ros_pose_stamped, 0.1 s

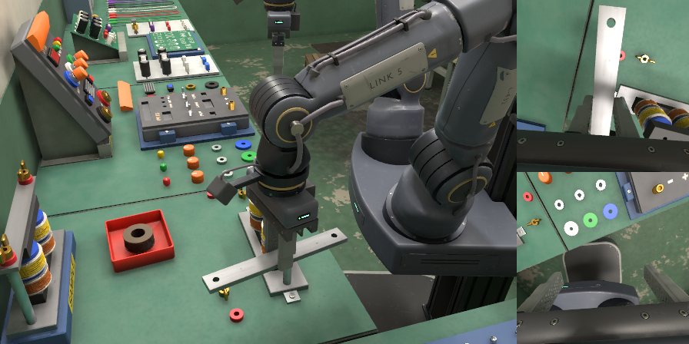R 360 -112 233, 0 0 -100, 0 -100 0, 110. L 362 410 143, 0 -1 -100, 49 -87 0, 27. Base. Camera 378 906 604, 2 -84 -55, -100 -2 0
right_pose: {position: {x: 0.3600, y: -0.1117, z: 0.2334}, orientation: {x: 1.000, y: 0.000, z: -0.001, w: 0.001}}
right_gripper: {position: 0.1100}
left_pose: {position: {x: 0.3618, y: 0.4101, z: 0.1433}, orientation: {x: 0.967, y: 0.253, z: -0.001, w: 0.003}}
left_gripper: {position: 0.0273}
base: {forward: 0.0000, left: 0.0000, turn_left: 0.000}

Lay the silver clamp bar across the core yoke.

right_pose: {position: {x: 0.3600, y: -0.1116, z: 0.2334}, orientation: {x: 1.000, y: 0.000, z: 0.000, w: 0.000}}
left_pose: {position: {x: 0.3637, y: 0.3746, z: 0.1795}, orientation: {x: 0.919, y: 0.393, z: -0.001, w: 0.003}}
left_gripper: {position: 0.0000}
base: {forward: 0.0001, left: -0.0001, turn_left: 0.000}
